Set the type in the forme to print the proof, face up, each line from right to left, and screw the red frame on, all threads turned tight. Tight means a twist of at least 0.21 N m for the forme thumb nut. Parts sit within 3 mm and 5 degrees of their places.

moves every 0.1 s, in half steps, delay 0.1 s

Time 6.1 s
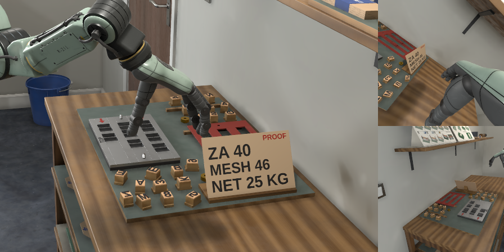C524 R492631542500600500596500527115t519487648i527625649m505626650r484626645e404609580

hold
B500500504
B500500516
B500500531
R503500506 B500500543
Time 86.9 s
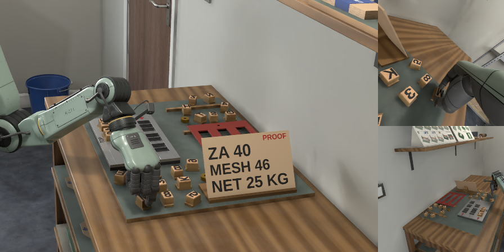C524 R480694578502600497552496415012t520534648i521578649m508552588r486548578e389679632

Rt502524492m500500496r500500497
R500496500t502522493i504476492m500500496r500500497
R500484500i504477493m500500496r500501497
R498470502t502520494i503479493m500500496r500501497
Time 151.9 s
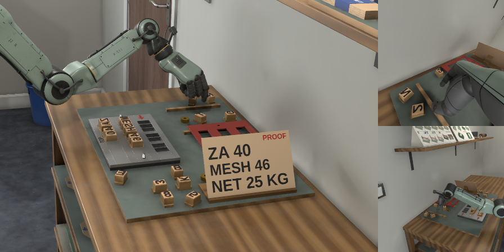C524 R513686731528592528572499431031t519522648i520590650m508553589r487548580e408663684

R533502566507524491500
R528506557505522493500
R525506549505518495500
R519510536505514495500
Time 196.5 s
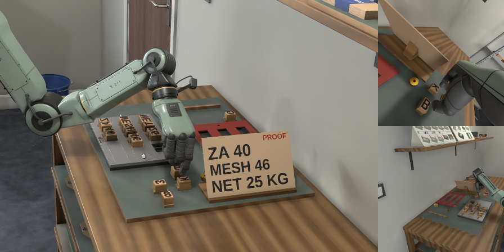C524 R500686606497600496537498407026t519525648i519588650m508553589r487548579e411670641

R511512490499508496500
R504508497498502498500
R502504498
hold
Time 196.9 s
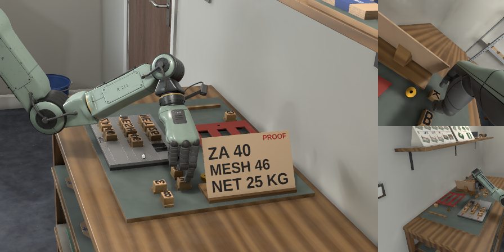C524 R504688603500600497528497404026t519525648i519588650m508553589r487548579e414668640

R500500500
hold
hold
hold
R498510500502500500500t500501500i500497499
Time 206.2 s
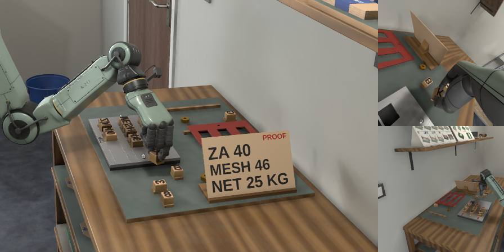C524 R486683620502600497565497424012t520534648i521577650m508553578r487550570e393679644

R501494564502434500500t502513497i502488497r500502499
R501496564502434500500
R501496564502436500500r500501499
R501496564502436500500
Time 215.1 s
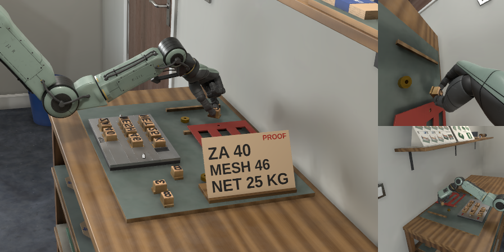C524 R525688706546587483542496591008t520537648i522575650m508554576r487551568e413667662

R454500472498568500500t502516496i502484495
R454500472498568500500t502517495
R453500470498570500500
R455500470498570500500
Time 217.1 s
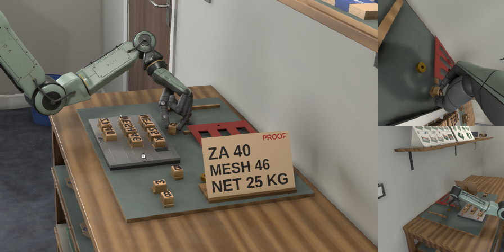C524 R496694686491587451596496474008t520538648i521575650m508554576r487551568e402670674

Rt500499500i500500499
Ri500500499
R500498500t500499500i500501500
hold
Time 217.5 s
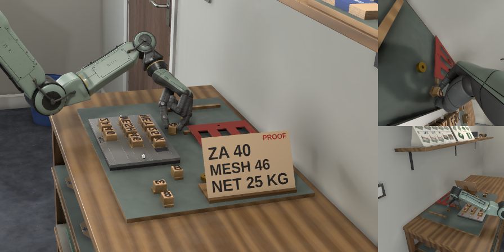C524 R496694686491587451596496474011t520536648i521576649m508554576r487551568e402670674

R500496500t500497500i499503500
R500494500t500493500i499507500m500500502r500499504
R500484500t500490500i499510500m500500505r500499506
R498476500500498500500t500490500i499510500m500500507r500499506
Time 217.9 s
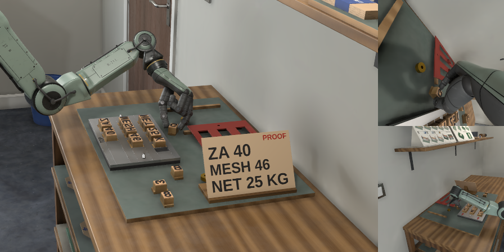C524 R496693686491587451596496474016t520532648i520580650m508554576r487551569e402670674

R498476500504486499500m500500507r500499506
R498482498510472499500m500500507r500499505
R495490495516454500500m500499506r500499504
R495496493520442501500r500499503
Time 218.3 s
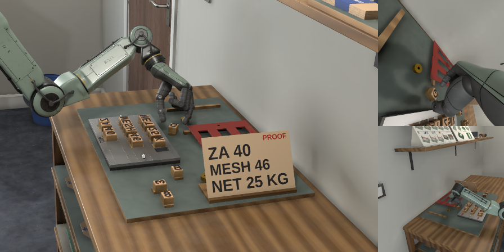C524 R496688687497588453599496485030t519523648i519590650m508554585r487549577e401672672

R495498493520440501500
R497498494519442503500m500500501
R499500494519444507500
R499500494519444509500
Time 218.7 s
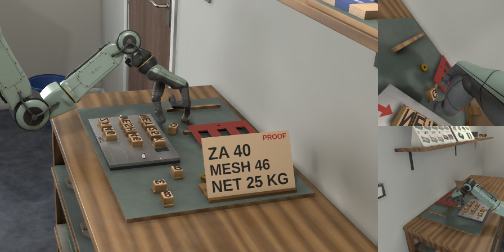C524 R495688686513594468596496528030t519522648i519590650m508553589r487548580e393678661

R499500494518444510500
R501500494516442512500
R503500495516440514500
R503500495515438518500
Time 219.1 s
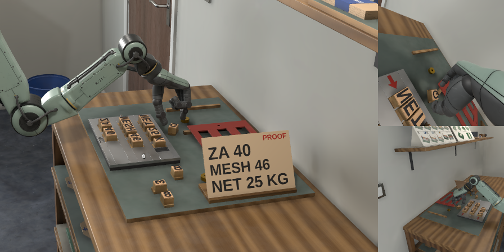C524 R495688686515598487575497566030t519522648i519590650m508553589r487548580e396677654

R503500494513438518500
R505500495510446517500
R504500497506458515500
R502502498504474512500
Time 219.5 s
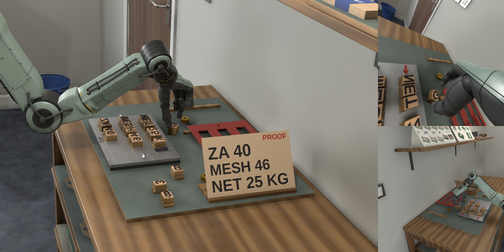C524 R496688685506600501540497592030t519522648i519590650m508553589r487548580e409671649

R500502500503486506500
R500502500
hold
hold
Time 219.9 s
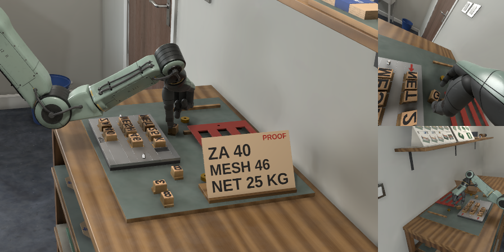C524 R496688685501600503527497596030t519522648i519590650m508553589r487548580e414668648

R500502500
hold
hold
hold
R498510500500498502500t500503500i500497500
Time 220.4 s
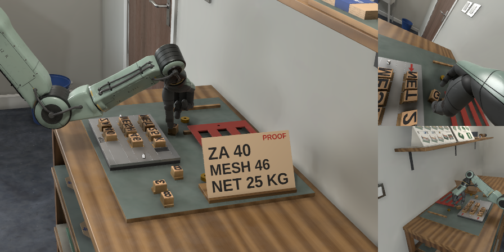C524 R496689685501600503527497596030t519522648i519590650m508553589r487548580e414668648

R498520500t500507500i500493500
R500522500t500510500i501490500
R500518500t500506500
R500512500t501506499i501493499m500500499r500500499
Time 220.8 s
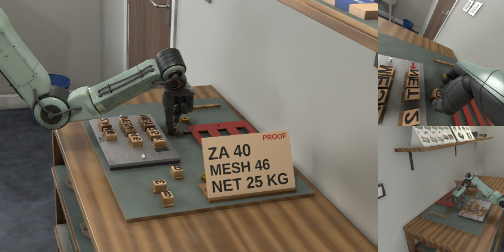C524 R496692685500600503527497596021t520529648i520584650m508553589r487548580e413669648

Rt500498500i500500501m499500500r499500500
Rt500501501i500502501r500500501
Rt500508499i501491498m500500499r500500499
Rt502523494i504476493m500500496r500500496
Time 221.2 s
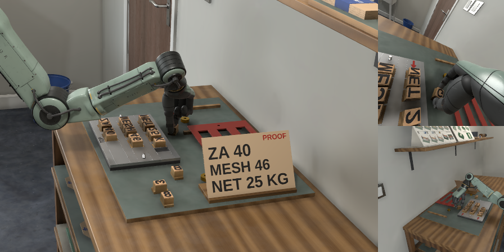C524 R496694685500600503527497596017t520531648i520581650m508553589r486548580e413669648

Rt503529490i505470489
R500498500t502524492i503476492m500500496r500500496
R500488500t502522493i502478493m500500496r500500497
R500474500t502520494i502480494r500500497
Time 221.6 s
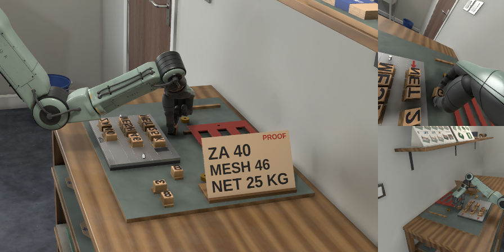C524 R496694685500600503527497596011t520535648i521577650m508553585r486548576e413669648

R497462496498504500500t502517495i503482494m500500496r500501497
R496456486498510500500t502515496i503484495m500500496r500501497
R493462467500524500500t501513497i502486496r500501497
R491476447500538500500t502512497i502487497m500500497r500501497
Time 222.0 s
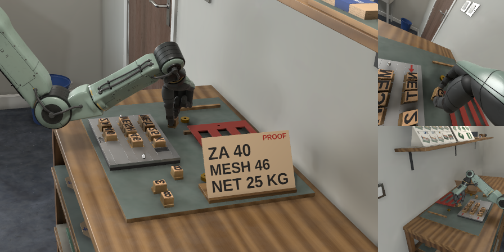C524 R495686684500600502530498595012t520534648i521577650m508553580r486549572e414668648

R488488431500550500500t501512497i501488497m500501497r500501497
R485492421500560500500r500501498
R484494417500562500500t501511497i501489497r500502499
R485494419498560500500t501510498i501490498
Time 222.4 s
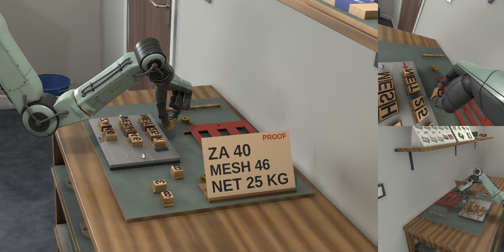C524 R493682670501600503563497578013t520534648i520578650m508554576r486551568e405673644

R486496425498556502500
R489496433498550500500
R490498445498542500500t501509498i501491497
R492504459498532500500t501507499i501492498
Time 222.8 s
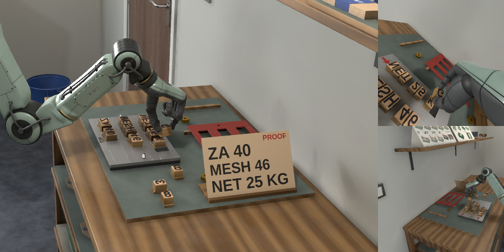C524 R489681653502600502589497545013t520534648i520578650m508554576r486552568e396678641

R497510476498518500500t501506498i501494498
R498512488498508500500t501508498i501493498
R499508496
R500504498498502500500t501511498i502490498
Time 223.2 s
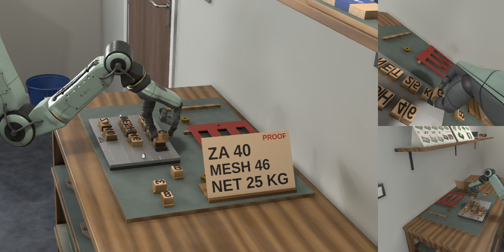C524 R488682647502600501595497530014t520533648i520578650m508554576r486552568e393679641

Rt501514496i502486496
Rt501515496i502485496
hold
Rt501513497i502486496
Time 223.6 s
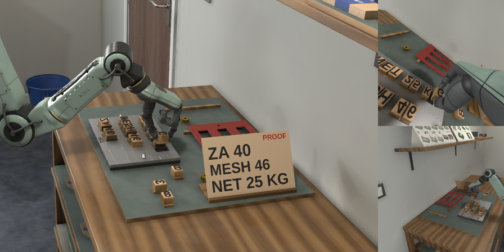C524 R488683646502600500596498529013t520534648i520578650m508554576r486552568e392679641

hold
Rt501512497
Ri502487497
hold
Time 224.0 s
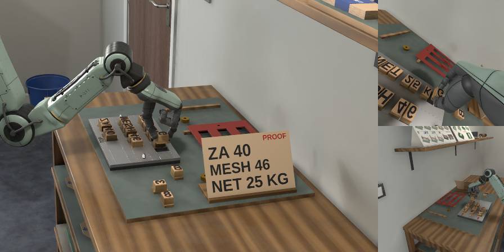C524 R488683647502600500596498529013t520534648i520578650m508554576r486552568e392679641

R500502502t501512497i502488497
R500510502502500500500t501511498
R500520502t501510498i501489497
R500524500
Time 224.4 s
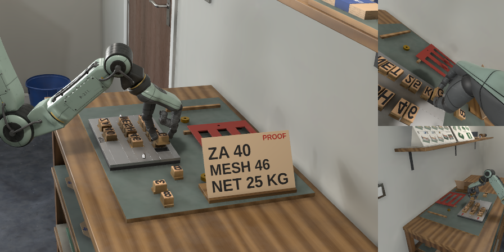C524 R488685647502600501596497529013t520534649i521578650m508554576r486552568e392679641

R500522500500500498500t501509498i501491498
R500518500
R500514500t501508498i501492498
R500512500
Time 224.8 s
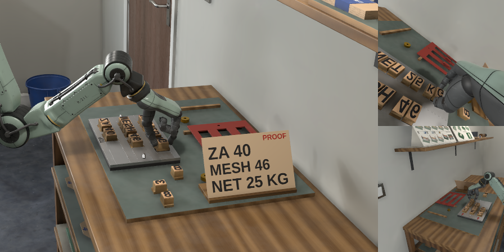C524 R488689647503600501596497529013t520534649i520578650m508554576r486552568e389680641

R500512500t501507498i501493498
Rt501509498i501493498
Rt501513497i501491498
Rt502516496i502488497
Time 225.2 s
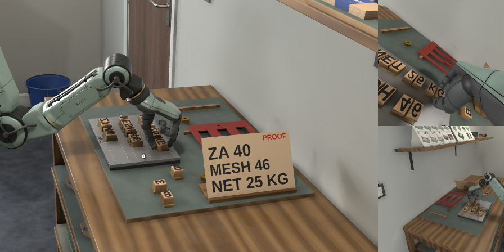C524 R488691647503600501596497529014t520532648i521577650m508554576r486552568e387681641

R500500500t502517496i502487497
Rt501512497i501490497
Rt500504499i500496499
R502502500t500499500i500500499
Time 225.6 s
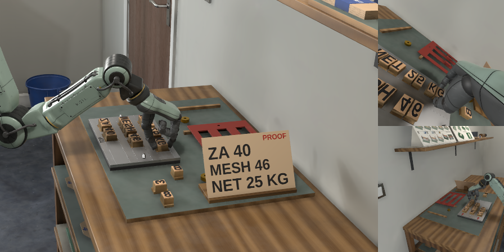C524 R488691647503600501596497529013t519533648i521577650m508554576r486552568e387681641

Rt500499500i500501500
R500500500t500499500
R500498500t500499500i500501500
Rt500497500i499502500
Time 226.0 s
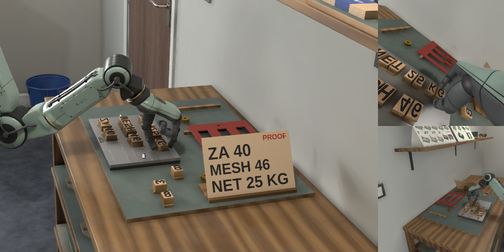C524 R488691647503600501596497529016t519531648i520579650m508554576r486552568e387681641

R500496500t500496500i499503500
R500494500t500498500m500499503r500499502
R500484500i500502500m500499507r500497507
R500472500500502500500m500500507r500497508
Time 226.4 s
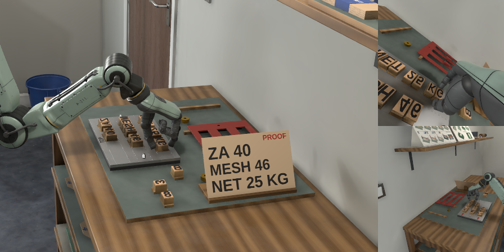C524 R488690647503600501596497529021t519528648i520582650m508553577r486551569e388681641

R509460495502508498500i500501500m500500505r500498508
R519454489501518496500r500499505
R537458479503534490500m500500503r500500503
R554466468502548486500r500500502
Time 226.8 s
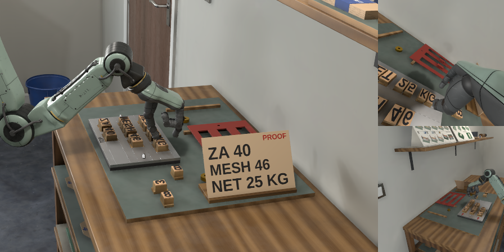C524 R492681645506600502598494519021t519528648i520583650m508552584r486548578e392679641

R564468465500558482500m500500503
R569468462497562478500m500500503
R572470464495564478500
R572470464493564479500m500500503
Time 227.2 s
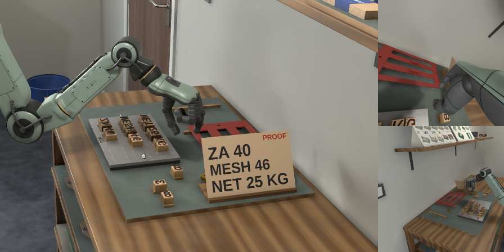C524 R506674636519598496595480475021t519528648i520584650m508552587r486548580e397677643

R572470464489564479500
R572470464487564482500
R568472468486558484500
R563474473486554486500
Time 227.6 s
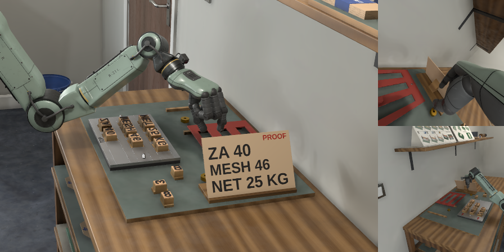C524 R522667627527594478570466437021t519528648i520584650m508552589r486548580e409671649

R557476476486548490500
R550478479487542492500
R546482480487538494500
R542486482487534494500
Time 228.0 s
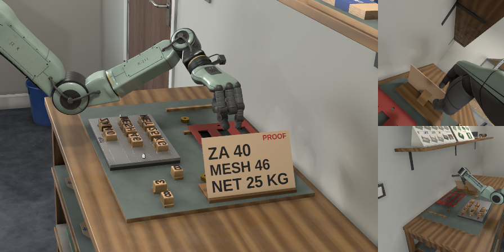C524 R534662621522589461541455421021t519528648i520584650m508552590r486548580e424660654

R536490485489530495500
R527496488494522497500
R515502492496512499500
R505506495498506498500
